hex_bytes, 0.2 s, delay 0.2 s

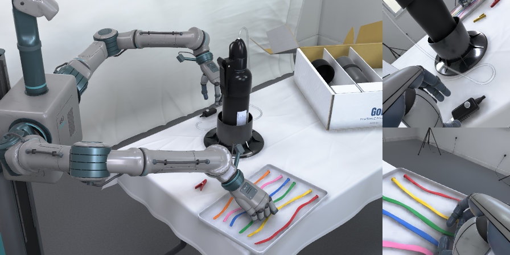R 201 1004 1194, 21 91 35, 78 6 -62, 4, tips 17 31 104, 18 64 105, 6 37 87, -9 31 78, -18 32 70. L 80 949 1748, -3 100 -3, -69 0 73, 43, tips 15 -18 122, 21 -77 123, 4 -77 123, -12 -78 120, -27 -80 107. Camera 1007, 0 52 85, 100 -1 0

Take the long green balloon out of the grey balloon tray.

7EC80482B800800800F4180080080080080080080080080080080080080080080080080080080080080088A800800800800800800800800800800800800800800800
